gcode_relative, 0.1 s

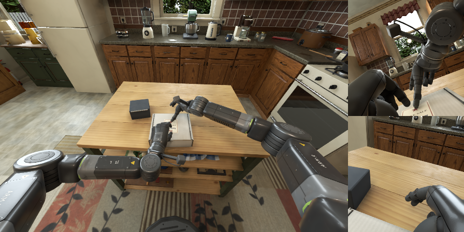R 647 -77 79, 18 50 -85, 98 -9 15, 96, tips 20 -13 122, 24 106 124, 7 106 126, -10 40 66, -22 39 60. L 497 -48 99, 66 -38 -65, -70 1 -71, 9, tips 15 -30 124, 15 -63 125, 6 -44 74, -10 -40 66, -21 -40 59. Base. Camera 111 -11 554, 72 -10 -68, -13 -99 1

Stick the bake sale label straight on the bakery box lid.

T1 G91 G1 X0.0 Y0.0 Z0.0 A0.0 B0.0 C0.0 S88.6
T2 G91 G1 X-0.8 Y0.0 Z-0.1 A0.0 B0.3 C0.0 S8.6
